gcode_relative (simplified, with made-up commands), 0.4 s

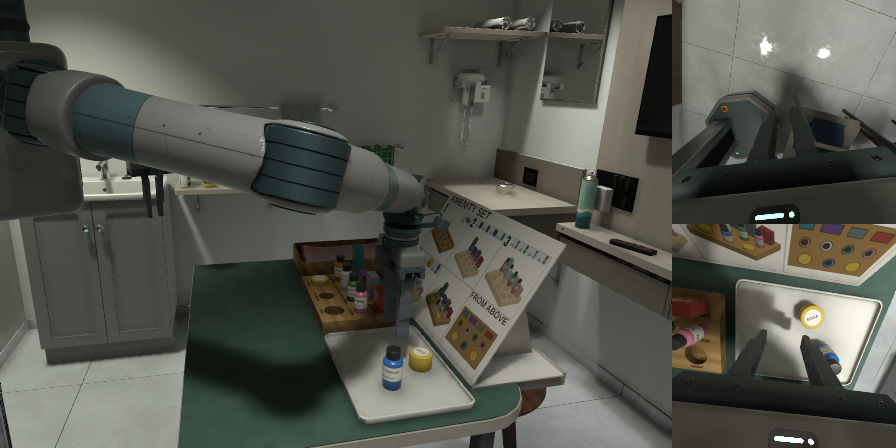R 585 -476 77, -1 1 -100, -38 -93 0, 57. L 380 375 132, 0 0 -100, 100 4 0, 22. Base. Camera -17 -1094 525, 57 77 -28, 81 -59 2

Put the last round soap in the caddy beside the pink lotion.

T1 G91 G1 X9.1 Y-38.7 Z-26.2
T2 G91 G1 X0.1 Y-0.3 Z0.1
